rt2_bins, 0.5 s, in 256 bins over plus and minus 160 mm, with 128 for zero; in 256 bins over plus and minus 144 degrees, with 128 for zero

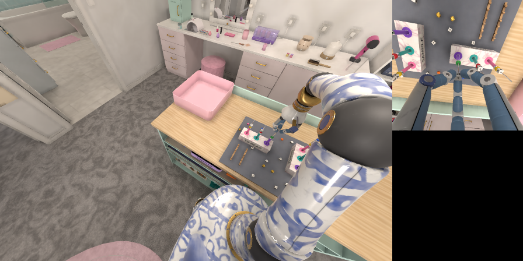R 520 50 198, 0 -1 -100, 37 93 -1, 10, tips 0 -11 147, 12 8 148, -12 7 146. Base. Camera -1 190 716, 47 31 -83, 55 -83 0

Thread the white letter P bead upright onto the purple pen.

0 128 128 98 128 128 128 255 128 128 128 128 128 128 128 128 128 128 128 128
